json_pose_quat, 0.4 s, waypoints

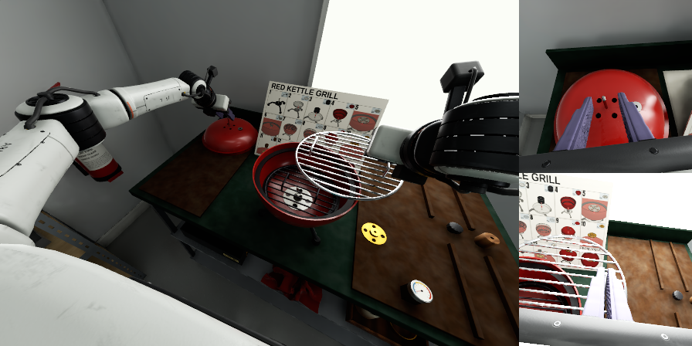R 520 -146 249, 76 -12 -64, -15 -99 1, 5. L 765 397 131, 69 3 -72, 4 -100 -1, 43. Base. Camera 146 27 501, 66 23 -72, 33 -94 0
{"right": {"position": [0.520, -0.146, 0.249], "rotation": [0.035, 0.903, -0.065, 0.423], "gripper": 0.005}, "left": {"position": [0.765, 0.397, 0.131], "rotation": [0.009, -0.928, -0.016, -0.372], "gripper": 0.043}, "base": [0.000, 0.000, 0.000]}

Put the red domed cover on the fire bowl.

{"right": {"position": [0.479, -0.072, 0.233], "rotation": [0.032, 0.904, -0.069, 0.420], "gripper": 0.000}}
